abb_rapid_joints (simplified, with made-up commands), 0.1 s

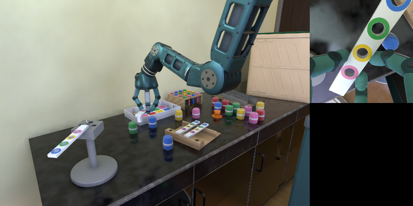R joints -1 11 98 19 -73 151, 504 40 185, 1 -1 -100, -87 -50 0, 29, tips 0 -28 152, 18 10 151, -18 10 150. Torso joints 756. Base. Camera -167 448 475, 79 -52 -32, -56 -83 -4
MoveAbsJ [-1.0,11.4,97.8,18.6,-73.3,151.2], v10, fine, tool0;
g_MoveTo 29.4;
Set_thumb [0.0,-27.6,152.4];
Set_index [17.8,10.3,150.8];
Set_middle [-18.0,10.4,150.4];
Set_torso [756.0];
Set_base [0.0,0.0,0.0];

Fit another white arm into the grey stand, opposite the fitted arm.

MoveAbsJ [-9.1,12.6,101.6,17.0,-77.9,155.5], v400, fine, tool0;
g_MoveTo 15.0;
Set_thumb [0.0,-18.4,149.3];
Set_index [11.6,6.6,147.5];
Set_middle [-11.7,7.4,147.8];
Set_base [-0.1,0.0,0.0];
